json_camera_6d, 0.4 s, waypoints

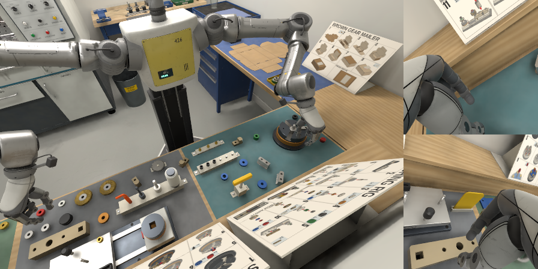R -495 245 575, 7 66 75, -28 73 -62, 10, tips 16 33 135, 17 71 136, 7 47 81, -11 43 71. L 430 20 779, 6 66 75, -47 -64 60, 18, tips 15 -27 134, 16 -75 136, 7 -47 80, -11 -43 71. Camera 732, -6 -66 -75
{"right": {"position": [-0.495, 0.245, 0.575], "rotation": [0.957, 0.169, -0.236, -0.282, 0.734, -0.618], "gripper": 0.010, "thumb": [0.016, 0.033, 0.135], "index": [0.017, 0.071, 0.136], "middle": [0.007, 0.047, 0.081], "ring": [-0.011, 0.043, 0.071]}, "left": {"position": [0.430, 0.020, 0.779], "rotation": [-0.879, 0.392, -0.272, -0.474, -0.643, 0.602], "gripper": 0.018, "thumb": [0.015, -0.027, 0.134], "index": [0.016, -0.075, 0.136], "middle": [0.007, -0.047, 0.080], "ring": [-0.011, -0.043, 0.071]}}

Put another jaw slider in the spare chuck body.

{"right": {"position": [-0.495, 0.245, 0.575], "rotation": [0.957, 0.168, -0.237, -0.282, 0.734, -0.617], "gripper": 0.011, "thumb": [0.016, 0.033, 0.135], "index": [0.017, 0.072, 0.136], "middle": [0.007, 0.047, 0.081], "ring": [-0.011, 0.043, 0.071]}, "left": {"position": [0.361, 0.104, 0.743], "rotation": [-0.588, 0.633, -0.503, -0.807, -0.411, 0.424], "gripper": 0.018, "thumb": [0.015, -0.027, 0.134], "index": [0.016, -0.075, 0.136], "middle": [0.007, -0.047, 0.080], "ring": [-0.011, -0.043, 0.071]}}
